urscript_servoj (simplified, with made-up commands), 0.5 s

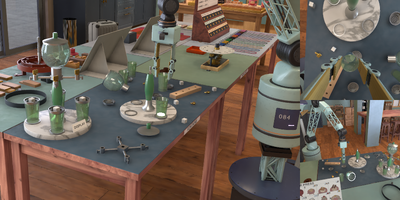R joints 70 29 108 -2 43 -49, 271 -668 141, -2 0 -100, -33 -94 1, 55. Torso joints 18. Camera 2210 -547 738, -93 -9 -36, -11 99 5
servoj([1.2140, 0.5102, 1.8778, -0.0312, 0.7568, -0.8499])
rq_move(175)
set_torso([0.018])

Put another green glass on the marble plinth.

servoj([1.0667, 0.5498, 1.8146, -0.0160, 0.7796, -0.7131])
rq_move(178)
